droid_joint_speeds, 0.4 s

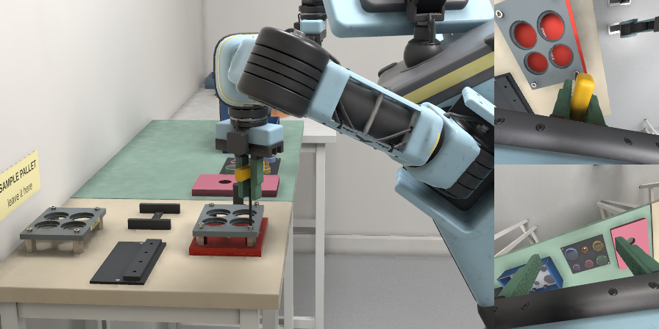R joints 25 120 28 110 126 -99 31, 375 -398 247, 0 0 -100, 0 100 0, 110. L joints 154 39 -111 121 115 -79 143, 409 154 114, 0 0 -100, -93 37 0, 15. Torso joints 384. Base. Camera 127 1398 511, 22 -94 -26, -98 -22 -2

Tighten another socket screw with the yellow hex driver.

[0.00, 0.00, 0.00, 0.00, 0.00, 0.00, 0.00, 0.00, -0.23, 0.06, 0.23, 0.01, -0.12, -0.15, -1.35, 1.00, 0.001, 0.000, 0.000, 0.000]
